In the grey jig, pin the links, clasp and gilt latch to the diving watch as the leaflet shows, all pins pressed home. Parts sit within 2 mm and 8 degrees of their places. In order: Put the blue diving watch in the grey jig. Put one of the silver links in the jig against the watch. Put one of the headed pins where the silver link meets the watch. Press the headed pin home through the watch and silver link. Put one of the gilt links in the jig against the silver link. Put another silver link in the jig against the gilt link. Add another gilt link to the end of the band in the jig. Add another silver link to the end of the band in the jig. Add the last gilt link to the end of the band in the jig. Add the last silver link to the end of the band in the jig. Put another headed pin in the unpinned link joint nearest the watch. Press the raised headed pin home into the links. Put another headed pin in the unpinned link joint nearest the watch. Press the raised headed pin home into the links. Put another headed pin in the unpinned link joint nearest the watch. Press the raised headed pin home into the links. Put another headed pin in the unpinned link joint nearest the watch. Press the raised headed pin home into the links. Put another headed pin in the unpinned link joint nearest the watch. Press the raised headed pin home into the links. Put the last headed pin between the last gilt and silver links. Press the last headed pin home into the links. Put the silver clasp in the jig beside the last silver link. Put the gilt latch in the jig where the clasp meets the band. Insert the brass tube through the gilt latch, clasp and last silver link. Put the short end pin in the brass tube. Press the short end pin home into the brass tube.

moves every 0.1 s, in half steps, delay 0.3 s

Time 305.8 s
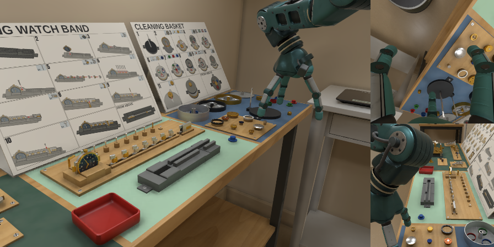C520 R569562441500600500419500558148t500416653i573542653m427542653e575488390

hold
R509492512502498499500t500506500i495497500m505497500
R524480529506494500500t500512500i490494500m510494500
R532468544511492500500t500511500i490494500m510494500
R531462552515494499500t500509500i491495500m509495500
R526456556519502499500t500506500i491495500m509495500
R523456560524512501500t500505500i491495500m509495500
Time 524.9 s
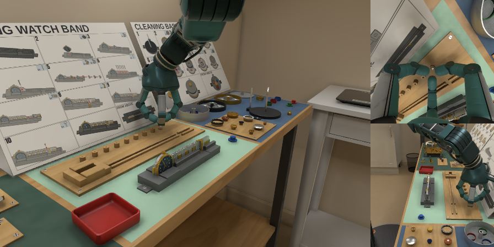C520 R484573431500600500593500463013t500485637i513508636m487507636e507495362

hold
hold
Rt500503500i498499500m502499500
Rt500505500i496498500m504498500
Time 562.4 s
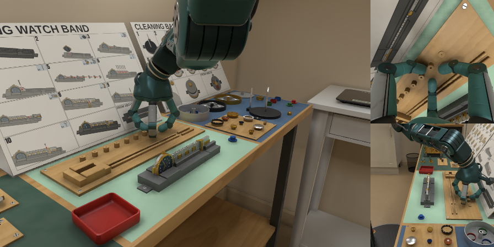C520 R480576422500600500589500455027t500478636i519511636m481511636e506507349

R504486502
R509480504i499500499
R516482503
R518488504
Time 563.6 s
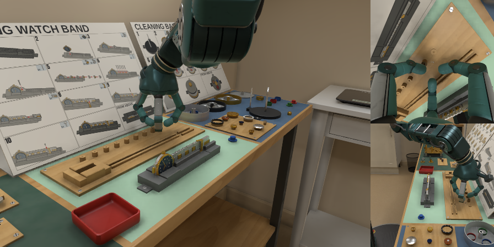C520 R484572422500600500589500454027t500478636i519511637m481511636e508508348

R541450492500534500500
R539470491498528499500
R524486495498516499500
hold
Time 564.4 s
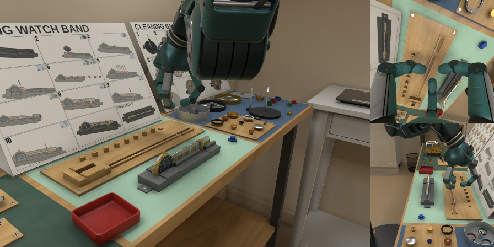C520 R493557420500600500569500427027t500478636i519511637m481511636e510512342

Rt500477515i522513516m477513516
Rt500455516i538522516m462522516
Rt500450508i545526508m455526508
Rt500463501i530517501m470517501
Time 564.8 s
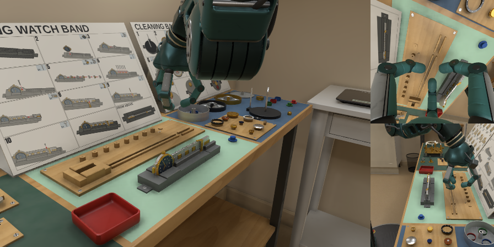C520 R493557420500600500569500427035t500474641i522513641m478513641e510512343

Rt500481498i518510498m482510498
hold
Rt500497499m497502499
Rt500499500
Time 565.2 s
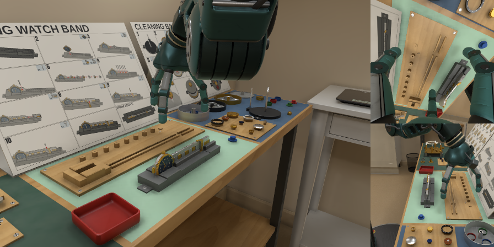C520 R493557420500600500569500427145t500418653i569540653m430540653e510512343

Rt500510500i496498500m504498500
R499502502t500514500i491495500m508495500
R497502503i490494500m510494500
R494500504t500507499i491495499m509495499
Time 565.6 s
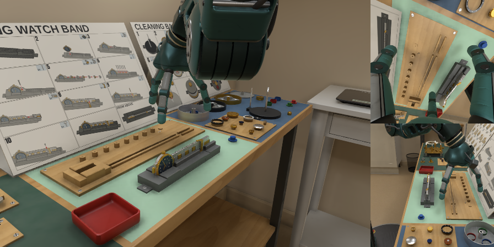C520 R493557420500600500569500427148t500418653i572541653m428541653e510512343

R494500504t500505500i491495500m509495500
R494502504t500504500i491495500m509495500
R494502504t500505500i490494500m510494500
R494502504t500506500i490494500m509495500
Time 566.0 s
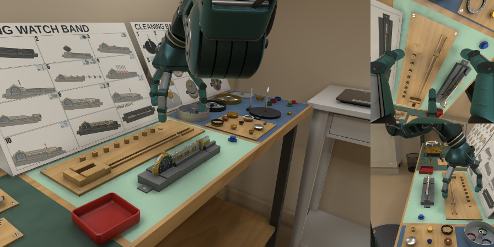C520 R492558421500600500569500427120t500432652i559534653m441534653e510512343

R495502502t500507500i490494500m510494500
R497502503t500508500i490494500m510494500
R496502505t500508500i490494500m510494500
R494502504t500508500i490494500m510494500
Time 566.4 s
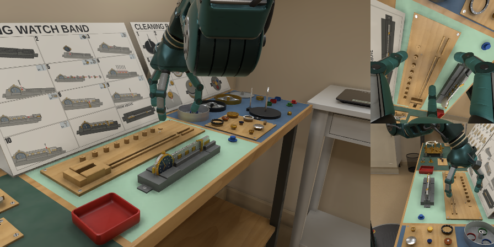C520 R491558421500600500569500427100t500438652i549528653m451529653e510511344

R494502504t500508500i489494500m511494500
R497502503t500510500i489494500m511494500
R497502503t500512500i489494500m511494500
R495504502t500512500i489494500m511494500
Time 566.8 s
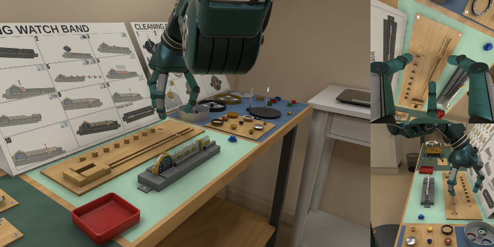C520 R490559422500600500569500427075t500448653i537521653m463522653e509511344

R494504504t500512500i489494500m511494500
R495504502t500512500i489493500m511493500
R497504503t500512500i490494500m511494500
R497504503t500512500i494497499m506497499
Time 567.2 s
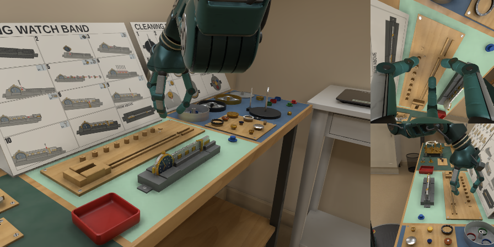C520 R489559423500600500569500427046t500462653i524514653m476514653e509510345

R495502502t500512500i496498499m504497499
R495504502t500505500i497498499m503498499
R495504502t500500499i496497499m505497499
R497504503t500504500i499500500m501500500
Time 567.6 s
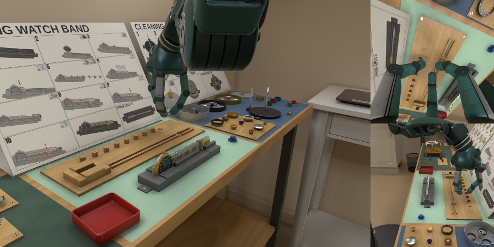C520 R488560424500600500569500427018t500479653i513508653m487508653e508510346

R497504503t500503499i498499499m502499499
R497504503t500501500i501501500m498501500
R495504502t500503500
R495504502t500502500i499499500m501499500
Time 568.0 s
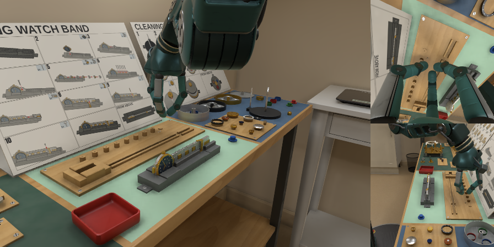C520 R487561424500600500569500427011t500483652i510506652m490506652e508510346

R497506503t500500501i501501501m499500501
R499510502t500501500i499500500m501500500
R500514500i501501500m499501500
R500516500
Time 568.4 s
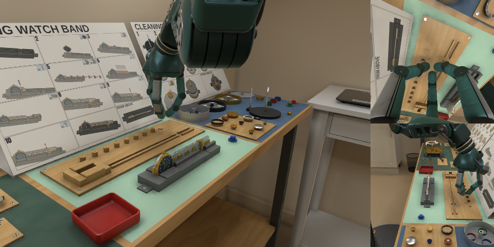C520 R486562425500600500569500427010t500485652i510506652m489506652e507509347

R500516500
R501516498
R500512500
R500508500
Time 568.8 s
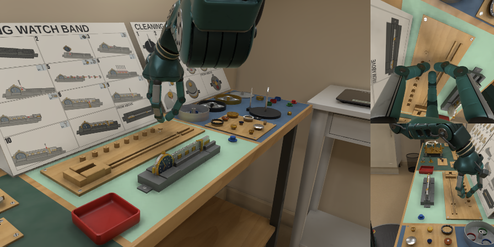C520 R486566425500600499569500427010t500486652i511507652m488507652e507509347

hold
hold
R499508502500502500500
R498516505500504500500
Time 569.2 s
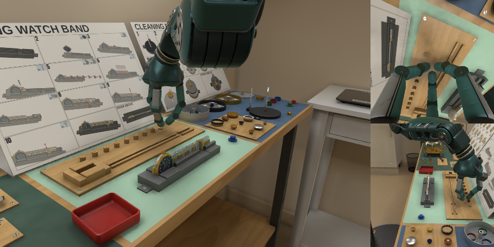C520 R486567425500600500569500427011t500486652i512507652m488507652e507509347

R496520505500506500500
R497520503
R500516500
R500508500
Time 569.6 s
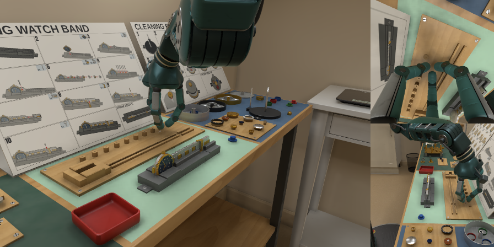C520 R486570426500600500567500426011t500486652i512507652m488507652e507509347

R500506500
R500506500
hold
R500504500500502500500i500500501
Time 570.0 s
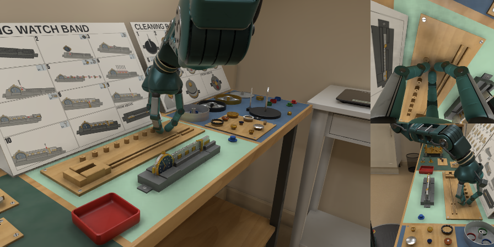C520 R486573426500600500566500425010t500487652i512507652m488507652e507508348

Rt500499501m500500501
hold
hold
Ri501501500
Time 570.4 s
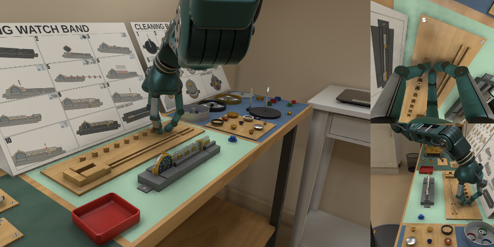C520 R486573426500600500566500425010t500487652i511507652m488507652e507508348

Rt500502500i498499500m502499500
Rt500505500i496498500m504497500
hold
R501504498t500505500i496497500m504497500
Rt500505500i496498500m504497500
Rt500501499i498499499m502499499
Rt500505497i493496496m506496496
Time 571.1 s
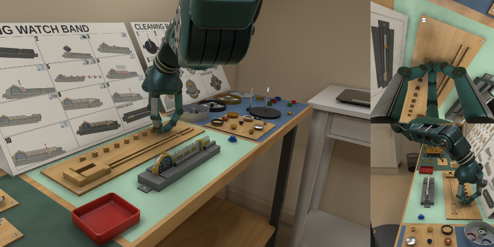C520 R486573426500600500566500425003t500491652i509505652m492505653e507508348

Rt500506496i492495495m508496495
hold
hold
hold
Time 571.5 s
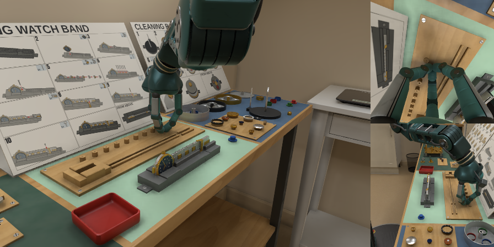C520 R486573426500600500566500425000t500493652i507504653m493504652e507508348

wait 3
R500502500
R500500500
R498498499
R501496498
R504498500500504500500
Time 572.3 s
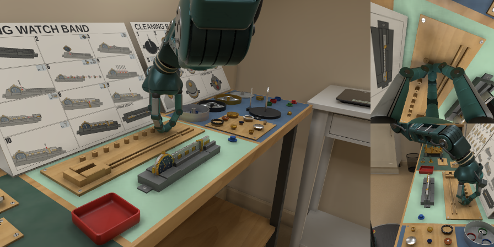C520 R486573426500600500566500425000t500494652i507504652m494503652e507508348

R506498501500510500500
R507500503500514500500t500505498
R507500503500516500500
R508500501501516498500
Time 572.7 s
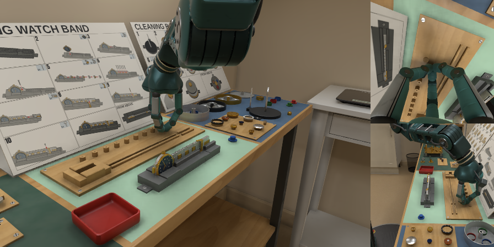C520 R486572426500600500564500423000t500493652i507504652m494503652e507509347

R508500501501518498500
R507500503500518500500
R507498503500516500500
R510498502500514500500t500503498i496497498m504498498
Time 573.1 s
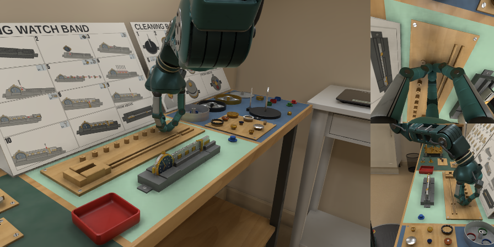C520 R488572426500600500556500417000t500493653i507504652m494504652e507509347

R508500501500512500500
hold
hold
R500500500
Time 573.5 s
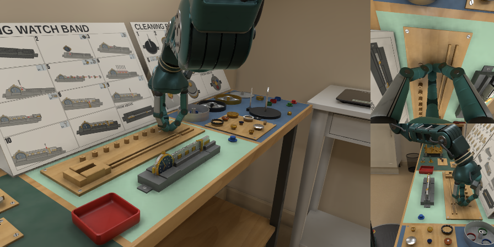C520 R490572427500600500545500411000t500492652i507504653m493504652e507510346

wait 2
R500502500
hold
R500502500
Rm503498498
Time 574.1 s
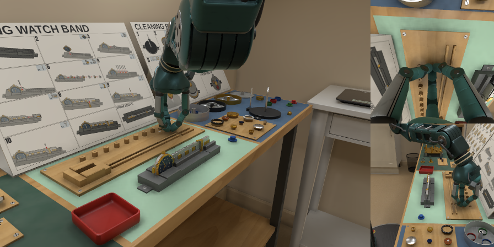C520 R490572427500600500543500410000t500492652i507504653m493504652e507510346

Rt500500499i498499498m501499498
Rt500496499i502501499m497502499
Rt500493500i505503500m494503500
hold
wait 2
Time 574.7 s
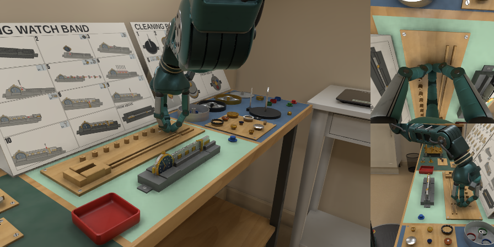C520 R490573427500600500543500410003t500490652i508505652m492505652e507509346

hold
Rt500501500
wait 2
R501484498500490500500
R502464495500480500500
R507446488502472501500
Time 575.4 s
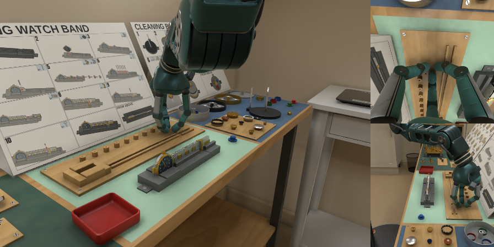C520 R490573427500600500543500410012t500486652i512507652m487507652e507509346

R512438479500468500500
R514448473500470500500
R515464476498474499500
R508484486497484501500
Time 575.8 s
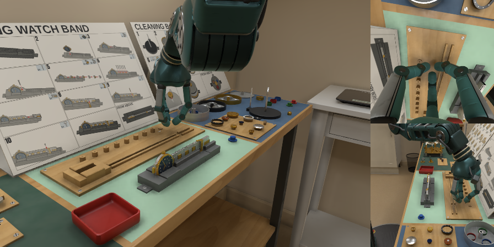C520 R491564425500600501557501418012t500486652i512507652m487507652e509511344

hold
hold
R500500500
Rt500499500i501501500
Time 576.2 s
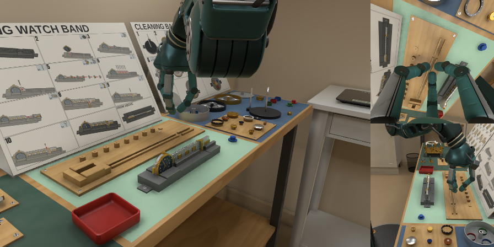C520 R493558421500600500569500428012t500486652i512507652m487507652e510511344

Rt500490504i509505504m492505504
Rt500467507i528516506m472516506
Rt500449504i547527503m453527503
Rt500447497i550529496m450529496
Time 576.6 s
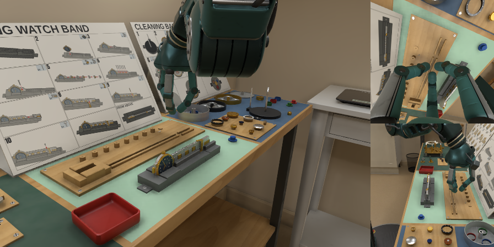C520 R493558421500600500569500427017t500483653i514508653m486508653e510511344

Rt500463494i536521494m465520494
Rt500479495
Rt500490497
hold
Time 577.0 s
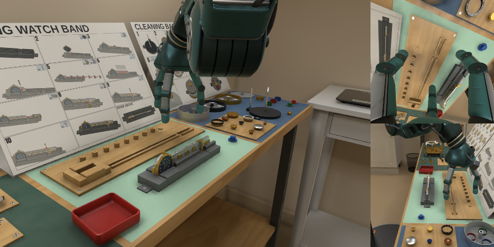C520 R493558421500600500569500427137t500424655i567538655m434538655e510511344

Ri500500499
Rt500512500i495497499m504498499
R496502500t500514500i490494499m509495499
R493504501t500512500i490494500m509495500
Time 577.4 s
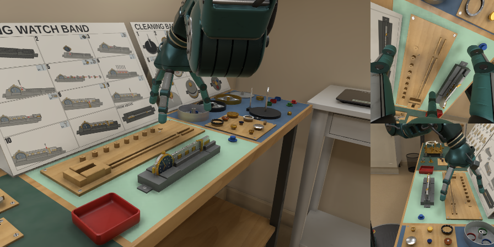C520 R493558421500600500569500427148t500414652i573542653m428542653e510511344

R495504502t500507500i490494500m510494500
R495504502t500505500i490494500m510494500
R495504502t500505500i490494500m510494500
R495504502t500505500i490494500m510494500
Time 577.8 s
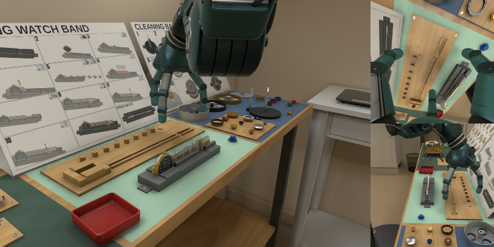C520 R493558422500600500569500427128t500428653i562536653m437536653e510511344

R495504502t500507500i490494500m510494500
R493504501t500508500i490494500m510494500
R493504501t500508500i490494500m510494500
R496504500t500509500i490494495m510494496
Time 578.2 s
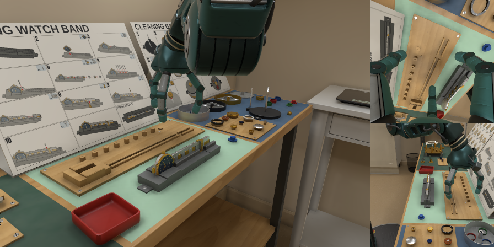C520 R491559422500600500569500427101t500436653i549528653m451528653e510511344

R496504500t500509500i490494490m510494491
R496506500t500508500i490494486m510494487
R495506502t500510497i490494489m510494488
R497506503t500512491i490494493m510494492
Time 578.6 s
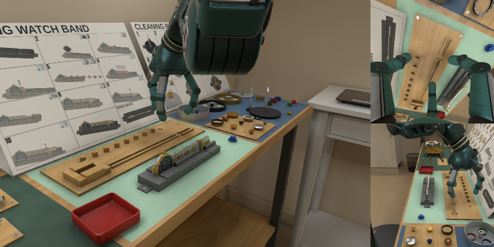C520 R490560422500600500569500427073t500448653i535520648m464521649e509511344

R497506503t500512489i491495498m509495497
R496506500t500512487i491495499m508495499
R496504500t500511492i490494500m511494500
R496506500t500508496i495497500m505497500
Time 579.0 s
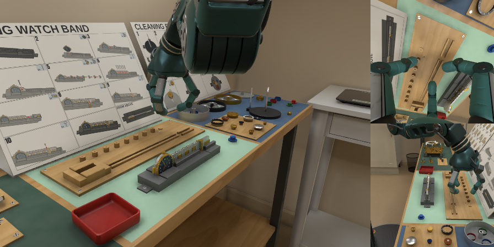C520 R489562423500600500569500427044t500462645i523513637m477514637e509511345

R495506502t500506499i495497500m505497500
R495506502t500505500m503498500
R496504500t500504500
R496506500t500507500
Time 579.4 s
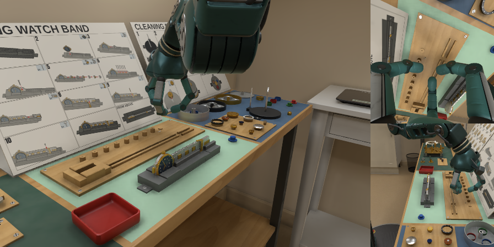C520 R488563423500600500569500427024t500474637i515509637m485509637e508510345

R497506501
R497506501t500506500
R496506500t500501499i499499499m501499499
R496506500t500502498i496498497m504498497
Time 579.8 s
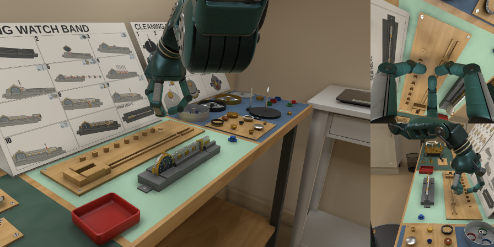C520 R487564423500600500569500427016t500480637i513507637m487507637e508510345

R497506501t500501499i499500499m501500499
R497508501t500503499i498499498m502499498
R497512501t500503499i497499499m503499499
R500516500t500501501i502501501m498501501
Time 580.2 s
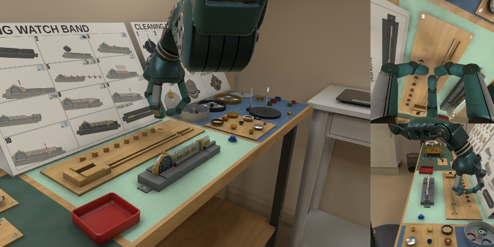C520 R487565423500600500569500427011t500484636i511506635m489506635e508510345

R500518500
R500518500i503502502
R500516500
R500512500
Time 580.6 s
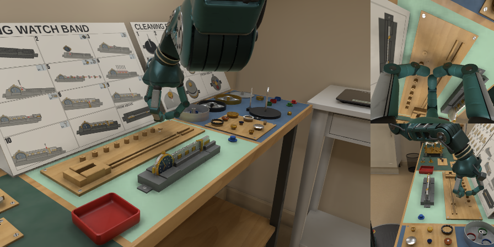C520 R486568424500600500569500427009t500486636i510506635m490506635e507510345

R500508500
hold
hold
hold
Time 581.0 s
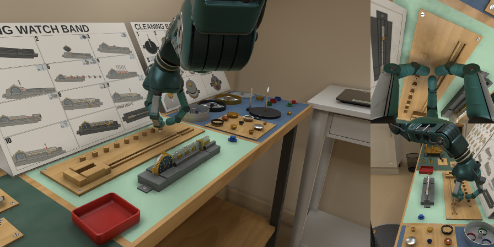C520 R486571424500600500569500427012t500486636i512507636m488507636e507510346

R499502502t500501500i499500500
R498504505t500503498i497498498m503498498
R496506509500498500500t500501500i499500500m501500500
R496508509500496500500t500502499i497498498m503498499
R497510507t500500501i500500501m500500501
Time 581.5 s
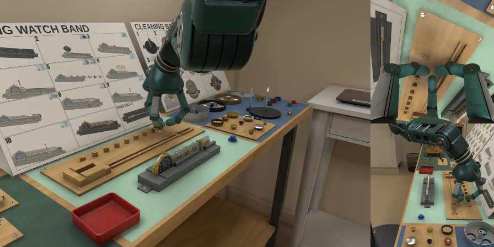C520 R486572424500600500569500427011t500486636i512507636m488507636e507510346

R500512504500498500500t500501500i498499500m501499500
R499510502500498500500t500500501i501501501m499500501
R499510502
R500508500
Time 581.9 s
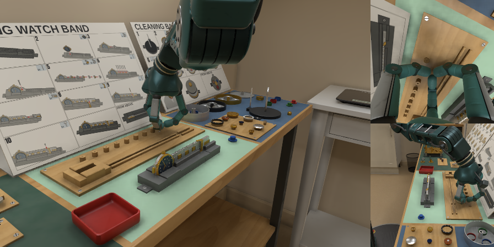C520 R486574426500600500570500429007t500488636i510506635m490506635e507508348

R500508500
R500506500
R500506500
R500506500
